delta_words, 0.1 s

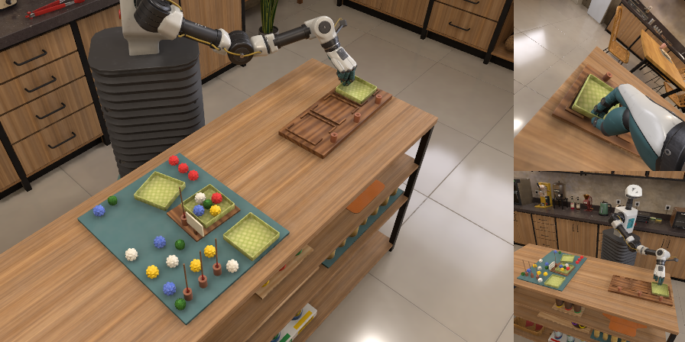R 326 1046 1522, 5 100 5, 73 0 -68, 0, tips 16 38 124, 24 51 126, 6 52 125, -10 43 56, -22 42 51. Base. Camera 1095, 0 71 71, 100 0 0

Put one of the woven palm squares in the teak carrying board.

R right 1 down 7 away 3 tipnear 3 tipleft 2t500511497i498493497m500495497r500500500l501499500 B500500500
